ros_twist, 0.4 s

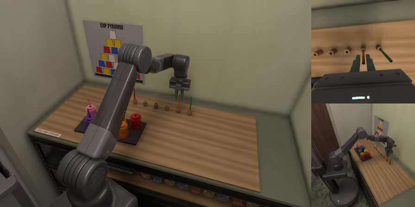R 748 35 114, 0 0 -100, 29 -96 0, 18. Base. Camera -145 -439 826, 65 47 -60, 58 -82 -1

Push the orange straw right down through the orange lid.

twist: {linear: {x: 0.000, y: -0.002, z: 0.018}, angular: {x: 0.00, y: 0.00, z: 0.00}}
gripper: {position: 0.007}
cmd_vel: {linear: {x: 0.000, y: 0.000}, angular: {z: 0.000}}
